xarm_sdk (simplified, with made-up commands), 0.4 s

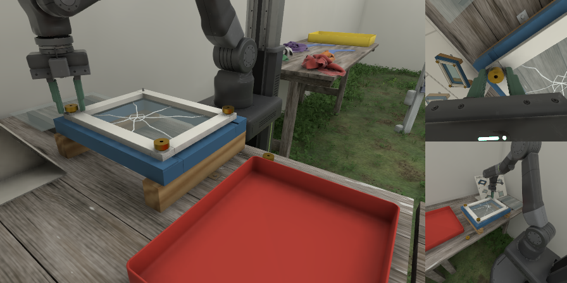R 610 -110 118, 0 0 -100, -85 52 0, 34. Base. Camera 904 496 336, -73 -51 -46, -58 82 1
arm.set_servo_cartesian([609.7, -109.9, 118.3, 179.8, -0.1, -121.6])
arm.set_gripper_position(261)
base.move(0.0, 0.0, 0.0)

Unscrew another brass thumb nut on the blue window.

arm.set_servo_cartesian([610.6, -110.0, 118.6, 179.7, -0.1, -121.7])
arm.set_gripper_position(0)
base.move(0.0, 0.1, 0.0)
